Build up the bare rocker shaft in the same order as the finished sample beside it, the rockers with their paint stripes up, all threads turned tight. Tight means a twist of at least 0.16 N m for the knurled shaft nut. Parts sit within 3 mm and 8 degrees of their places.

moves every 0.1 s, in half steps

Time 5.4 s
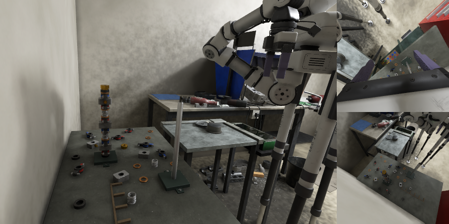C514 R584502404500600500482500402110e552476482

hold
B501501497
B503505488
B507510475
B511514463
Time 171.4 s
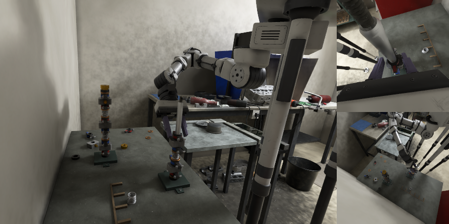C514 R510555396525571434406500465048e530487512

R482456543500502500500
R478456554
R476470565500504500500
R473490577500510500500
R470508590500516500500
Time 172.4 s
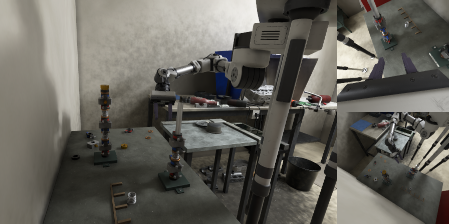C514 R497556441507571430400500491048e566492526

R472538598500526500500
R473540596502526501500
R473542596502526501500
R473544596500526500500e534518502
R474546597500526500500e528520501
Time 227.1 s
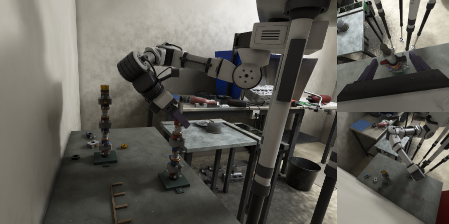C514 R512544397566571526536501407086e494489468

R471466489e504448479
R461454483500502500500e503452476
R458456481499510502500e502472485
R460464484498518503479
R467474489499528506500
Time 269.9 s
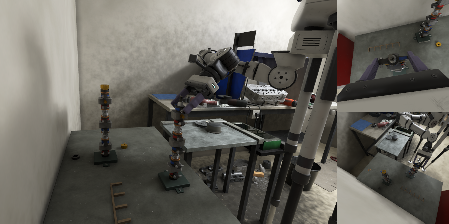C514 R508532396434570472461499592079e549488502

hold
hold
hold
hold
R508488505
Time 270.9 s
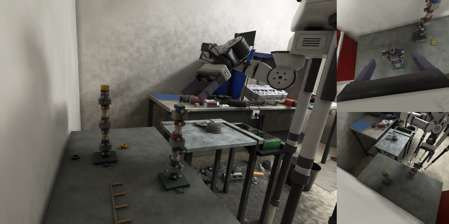C514 R518521401433570473462499593098e553483506

R509442522501506498460
R494446520500506500460
R489460514500504500469e514478509
hold
R497496501
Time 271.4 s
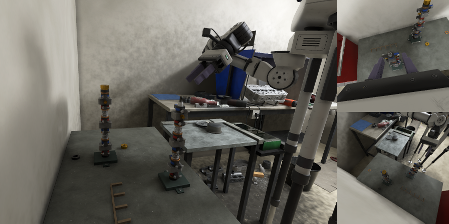C514 R517510404433570475465500594049e556476508

hold
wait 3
B502502499
B505507496
B511515491
B516522486
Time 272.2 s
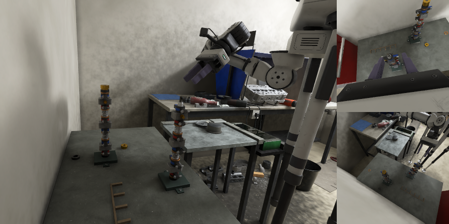C514 R514510405433570476466500594049e554477508

B521528482
B525533479
B528537477
B530539476
B530539476
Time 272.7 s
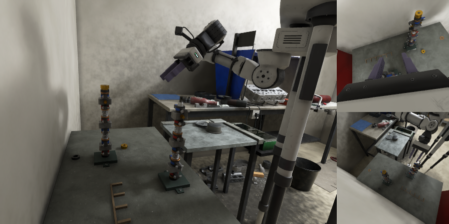C514 R492510408431570482474500597049e540477509

B528537477
B526534479
B523529481
B518524484
B513518489
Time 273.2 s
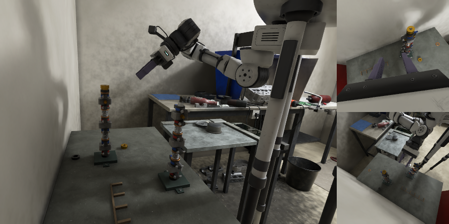C514 R471511414430570487481500598049e527477510

B508510494
hold
hold
hold
hold
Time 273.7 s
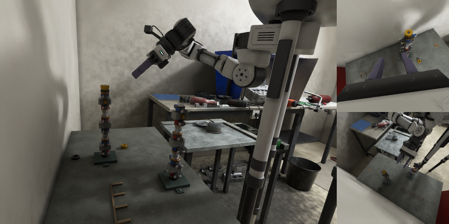C514 R468510415430570488482500598049e525477510

hold
R500500500
hold
hold
hold
R496492518
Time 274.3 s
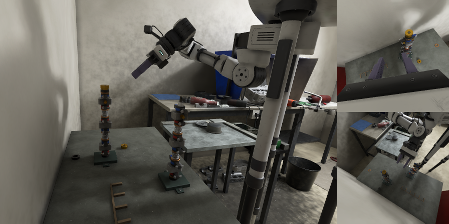C514 R468510415430570488482499598049e525477510

R488488537
R481494561
R475506577
R470518590
R468526593
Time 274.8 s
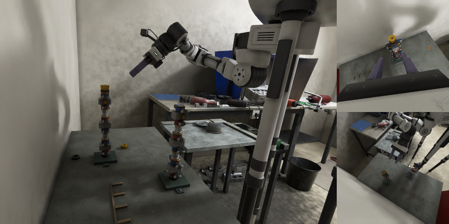C514 R462512434430570488482500598049e537483522

R467534595
R466542592500502500500
R465548589
R465552586500504500500
R467556583
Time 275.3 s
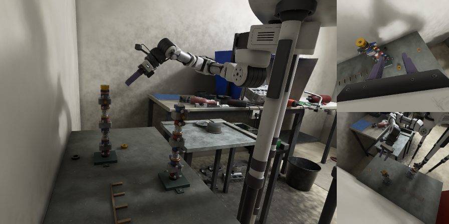C514 R453524459430570489484500599049e552497531

R466560580
R465566575500502500500
R464570572500504500500
R464572569
R464576565500504500500
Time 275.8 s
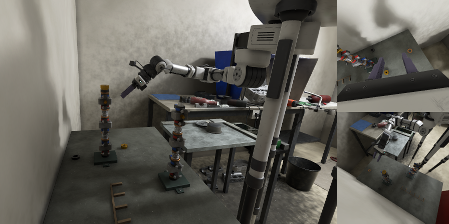C514 R444543479430571490486500599049e560509534

R466580561
R465582556502504501500e500534496
R464586550e495538492
R465588544500502500500e490542489
R466590540500502500500
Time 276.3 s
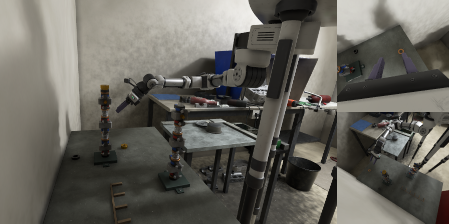C514 R435566493430571492488500599049e559520532

R465588533500504500500
R468580525
R472572518
R476560511
R481550504
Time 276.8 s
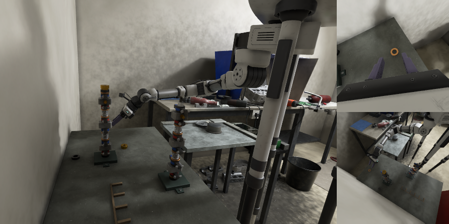C514 R427586498430571493490500599049e554530528

R485534502
R488524500
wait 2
R500500500
hold
R500500500
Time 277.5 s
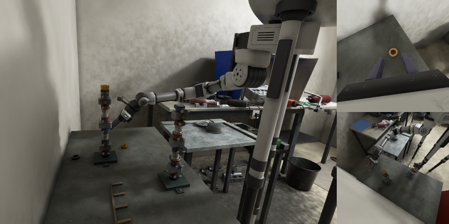C514 R425590499430571493490499599049e552533526

hold
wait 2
R485512498
R471524498
R463534495
R463534495
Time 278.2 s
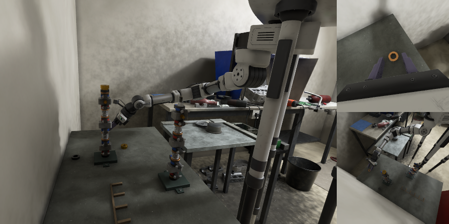C514 R419595498430571493490500599049e547535523

R469528497
R479518499
R488512500
R494506499
R497504498
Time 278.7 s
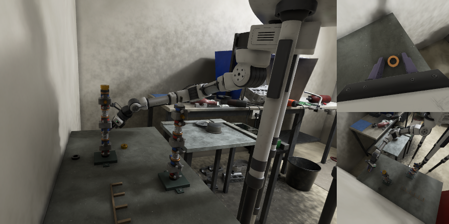C514 R415599498430571493490499599049e542537519

hold
hold
R498504499500500500460
R498504499500500500460
R498504499500500500460
hold
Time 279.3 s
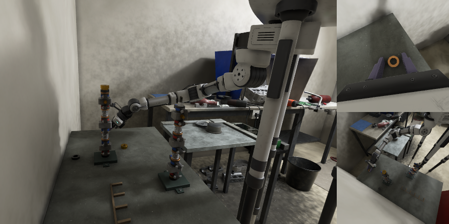C514 R415599498430571494490499600041e542537519

R497504501498500499460
hold
hold
R502504501
R502504501500500500500
hold
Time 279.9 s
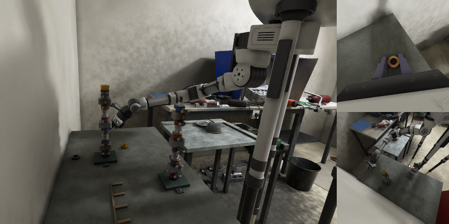C514 R415599498429570494490499600031e542537519

hold
R500476500e499480509
R501446498
R511424490500492500500
R524420480500484500500
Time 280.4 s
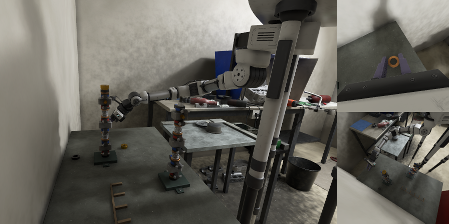C514 R416587496430571491487499599031e543531522

R543422466500478500500
R557426451500472500500
R567430443500468500500
R572432439498464499500
R573438437498462499500
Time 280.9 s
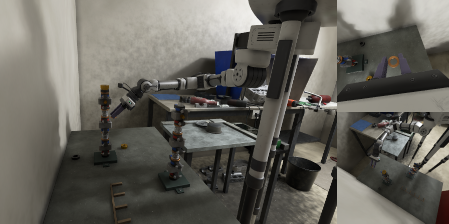C514 R432568482435571473460499592031e553520530

R573442437500462500500
R572446439500462500500
R571448440498462499500
R568452441498460499500
R567452443500460500500
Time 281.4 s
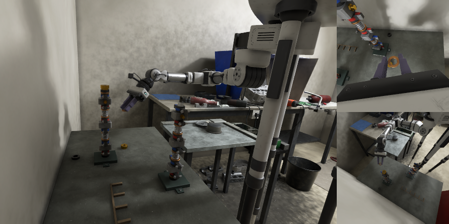C514 R451554466448571452431499573031e561515533

R567454443500462500500
R567456445498462499500
R567456445498460499500
R566458444500460500500
R567458443500462500500
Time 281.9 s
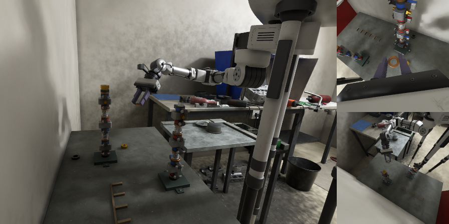C514 R468542450468571437410499545031e563513534

R568458444498462499500
R568458444500462500500
R569458442500462500500
R572458441501462498500
R575458441499460497500
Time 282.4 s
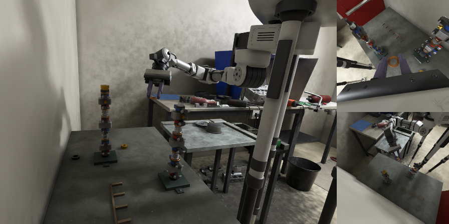C514 R487531435492572431401499511031e558510533

R577456437498462499500
R578458436498462499500
R581460435500464500500
R580462437500466500500
R574466443500472500500
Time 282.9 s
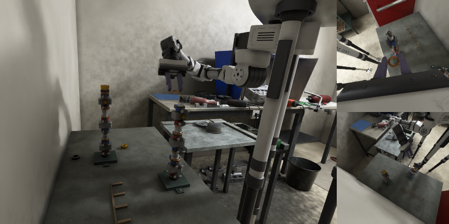C514 R508520417515571432402499478031e547506529

R565472449498476499500
R554482456498482499500
R543490466498486499500
R532496475500492500500
R521500482500494500500
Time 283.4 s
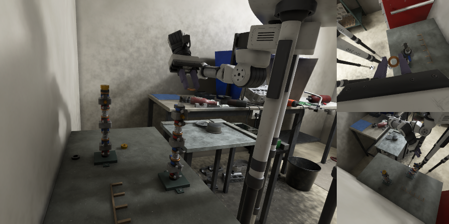C514 R520516407524571434406499466031e538503525

R510502492
hold
hold
hold
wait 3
R481500474
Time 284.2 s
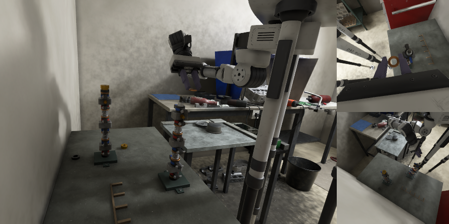C514 R520517406525571434406499465031e538503525

R463502451
R455506444
R460510451
R474514470
R486516484
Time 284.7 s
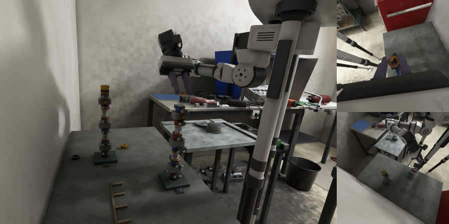C514 R510519394525571434407500464031e525500515

R496520495
R500524500
R500522500
R500518500e502504501
R500514500e502500501
